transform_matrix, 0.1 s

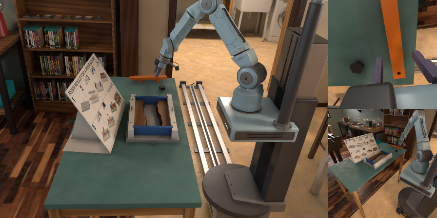R 510 -290 857, 36 3 -93, 10 -100 0, 61. Base. Camera 598 1338 1555, -7 -87 -49, -100 6 5
matrix: 0.928 0.096 0.359 0.510 0.089 -0.995 0.033 -0.290 0.360 0.001 -0.933 0.857; gripper: 0.061
base: 0.000 0.000 0.000

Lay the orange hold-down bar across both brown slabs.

matrix: 0.928 0.095 0.359 0.512 0.088 -0.995 0.037 -0.292 0.361 -0.003 -0.933 0.854
